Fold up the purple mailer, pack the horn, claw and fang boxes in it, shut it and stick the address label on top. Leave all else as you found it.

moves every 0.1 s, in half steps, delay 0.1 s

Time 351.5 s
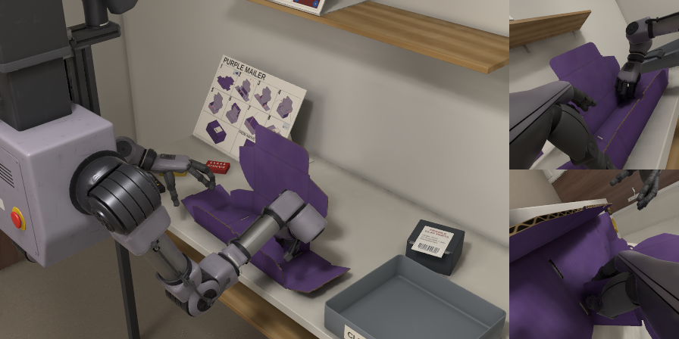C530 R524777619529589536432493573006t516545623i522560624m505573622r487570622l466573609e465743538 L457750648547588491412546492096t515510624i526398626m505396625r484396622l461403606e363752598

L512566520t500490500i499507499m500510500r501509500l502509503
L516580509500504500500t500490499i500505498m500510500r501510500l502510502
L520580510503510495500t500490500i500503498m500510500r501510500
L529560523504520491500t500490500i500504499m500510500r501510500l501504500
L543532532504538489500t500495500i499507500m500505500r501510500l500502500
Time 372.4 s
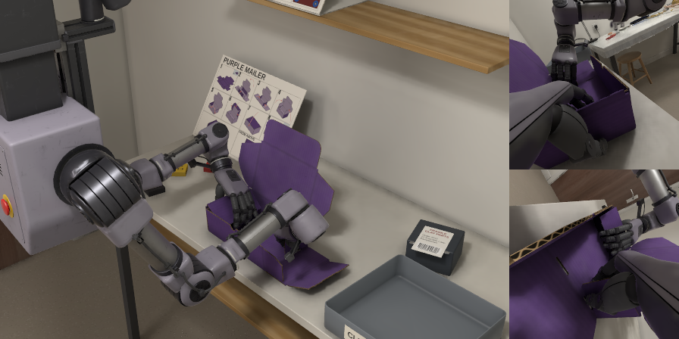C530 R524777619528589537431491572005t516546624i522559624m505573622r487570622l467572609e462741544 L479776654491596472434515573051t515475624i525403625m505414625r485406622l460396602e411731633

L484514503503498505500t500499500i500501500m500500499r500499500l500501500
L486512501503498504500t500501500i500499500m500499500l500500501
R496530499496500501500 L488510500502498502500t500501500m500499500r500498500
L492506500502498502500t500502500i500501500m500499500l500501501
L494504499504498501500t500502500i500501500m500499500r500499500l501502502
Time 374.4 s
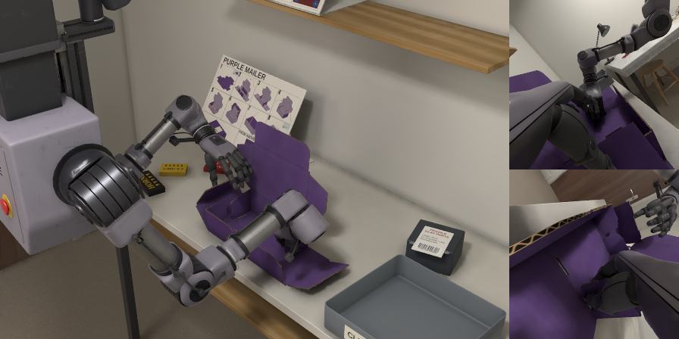C530 R524777619528589537432491572005t516546624i522559624m505573622r487570622l467572609e462741544 L478746656526591468440541569096t515510624i526394624m505396625r484393622l460397603e398737638

L486482513i500501500
Li500502501
L498502498498500500500i500502501r500502500
hold
Lr500502500
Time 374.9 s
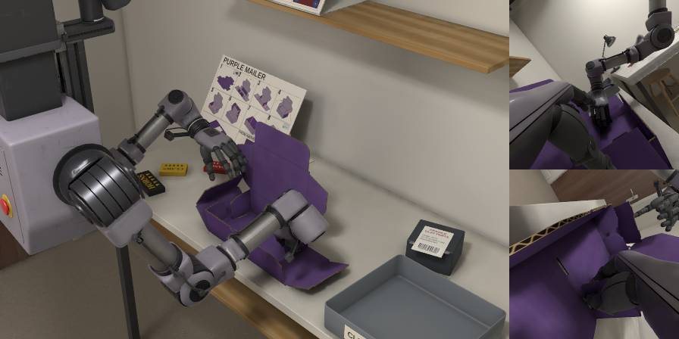C530 R524777619528589537432491572005t516546624i522559624m505573622r487570622l467572609e462741544 L477743658530588463442548566096t515510624i526396625m505396625r484395622l461401605e393735644

L498502500
L496502503t500499500i500501500m500501500r500501500l501503501
L488500511498500498500t500496501i500503500m500505500r500504500l501505502
L476498521497500496500t500493501i499506500m500508500r501507500l501506503
L467500529497500495500t500490500i499506499m500510500r501509500l501506502
L467500529497500495500t500489500m500511500r501510500l501506501
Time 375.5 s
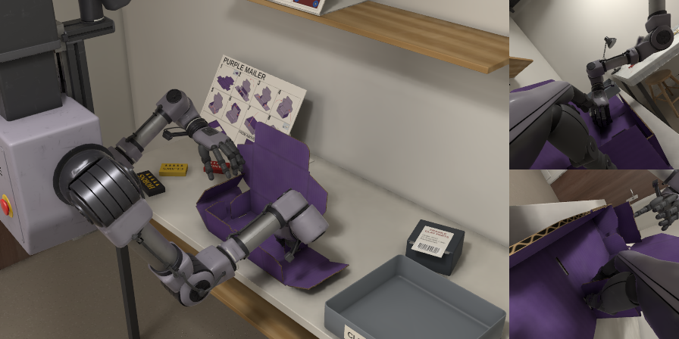C530 R524777619528589537432491572005t516546624i522559624m505573622r487570622l467572609e462741544 L475742660531587462443549565089t515506625i525403627m505401625r484400622l463409608e390735646

L469504529495498495500t500490500i500506499m500511500r501510500l501506501
L469506529495500495500t500491500i499507500m500511500r501511500l501505500
L473510528497500495500t500491500i499510500m500505500r500505500l501504500
L475512528497500495500t500497500i500504500m500505500r500505500
L476516523t500497500i500504500r500504500
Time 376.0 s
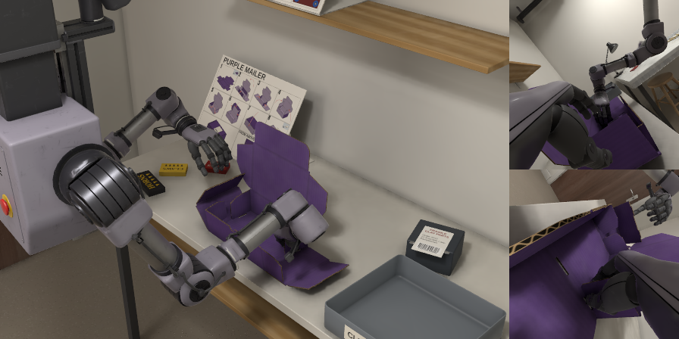C530 R524777619528589537432491572005t516546624i522559624m505573622r487570622l467572609e462741544 L468743668536584459445555563059t515490625i524415626m505417625r486416622l465418610e381733652

L476516521499500496500i500501500m500501500
L478518521499500496500t501487498i499507499m500503499
L478522521499500496500t500499500i500502500m500501500
L481526518499500494500
L486530513501500494500i500498500
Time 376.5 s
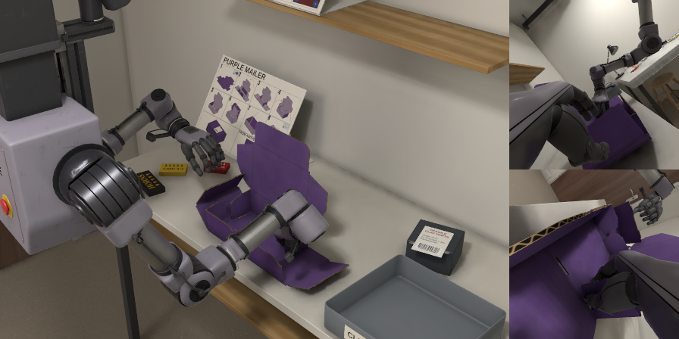C530 R524777619528589537432491572005t516546624i522559624m505573622r487570622l467572609e462741544 L463747674539582458448558563045t516481624i523422625m505421625r486419622l465419610e377732655

L493532506501500494500m500499500
L498532498501500494500
L504532491502500489500
L513530483503502487500
L526528468505502483500
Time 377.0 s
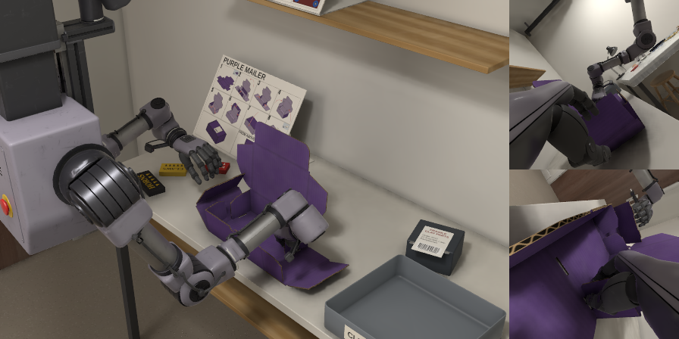C530 R524777619528589537432491572005t516546624i522559624m505573622r487570622l467572609e462741544 L462755675545579458452561563051t515486625i524420625m505419625r486420622l465419610e376733654

L538524456509500482500
L544520444513498491500
L541516443515496505500
L526514438511486514500
L505510434501472516500
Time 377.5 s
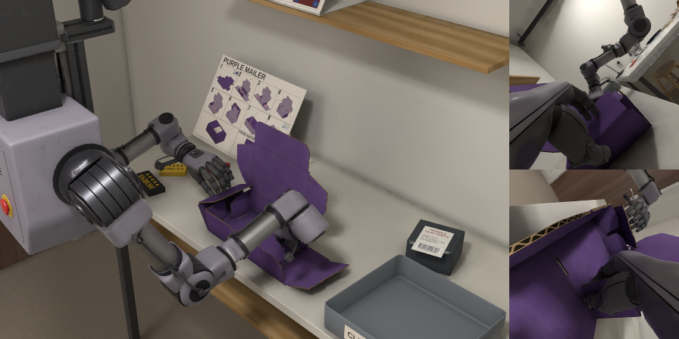C530 R524777619528589537432491572005t516546624i522559624m505573622r487570622l467572609e462741544 L473761662551579466455558568051t515486625i524420625m505419625r486420622l465419610e380741641

L481506435493462516500
L469502437489456515500
L460500443487452515500
L459498449485452515500
L483498458485464517500
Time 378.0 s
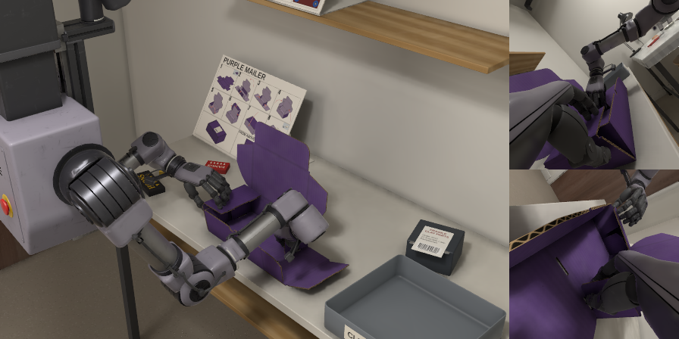C530 R524777619528589537432491572005t516546624i522559624m505573622r487570622l467572609e462741544 L468762648549584478429554545053t514488625i524419625m505419625r486420622l465419610e367750622

L512502467488478519500
L531504481488490521500
L533508500488496521500m500501500
L529510512488500519500
L522516518487500517500
